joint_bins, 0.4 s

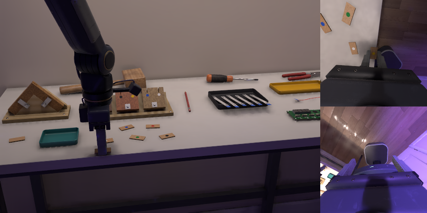R joints -55 27 -15 87 -8 80 43, 376 26 321, 0 0 -100, 0 -100 0, 110. L joints 31 31 -50 113 36 30 -56, 180 538 21, 0 0 -100, 71 -70 0, 19. Torso joints 522. Camera 728 34 444, -54 74 -40, 81 59 -1

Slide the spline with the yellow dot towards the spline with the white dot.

128 128 128 128 128 128 128 255 131 130 133 129 132 124 126 1 128
